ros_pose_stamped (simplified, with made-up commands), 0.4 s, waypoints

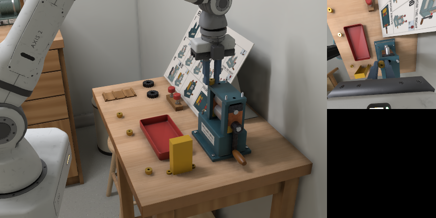R 579 231 1057, 0 0 -100, 98 21 0, 18. Base. Camera 396 -794 1551, 4 87 -49, 100 -6 -3
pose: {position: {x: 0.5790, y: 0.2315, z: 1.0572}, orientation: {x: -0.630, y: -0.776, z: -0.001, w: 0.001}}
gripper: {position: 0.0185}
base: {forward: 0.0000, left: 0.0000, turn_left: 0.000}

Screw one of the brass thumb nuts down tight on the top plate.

pose: {position: {x: 0.5799, y: 0.2321, z: 1.0570}, orientation: {x: -0.926, y: -0.376, z: -0.001, w: 0.001}}
gripper: {position: 0.0000}
base: {forward: 0.0002, left: 0.0000, turn_left: 0.000}
